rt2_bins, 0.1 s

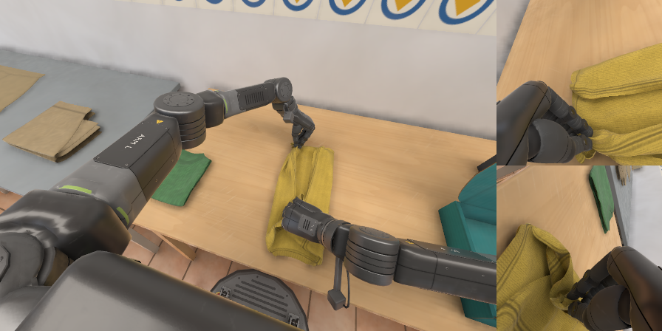R 313 -30 56, 54 0 -84, 3 100 2, 0, tips 13 41 124, 21 52 126, 1 50 126, -13 47 122, -27 49 109. L 604 10 38, -13 0 -99, -38 92 5, 0, tips 15 -40 126, 22 -51 126, 3 -48 125, -13 -47 122, -28 -49 109. Base. Head 18 51. Camera 87 23 565, 56 20 -80, 32 -95 -2

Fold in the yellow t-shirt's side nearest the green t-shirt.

0 128 134 134 129 134 128 255 128 128 128 128 128 128 128 128 128 128 128 128 128 128 128 128 131 131 128 127 130 255 128 128 128 128 128 128 128 128 128 128 128 128 128 128 128 128 128 128 128 128
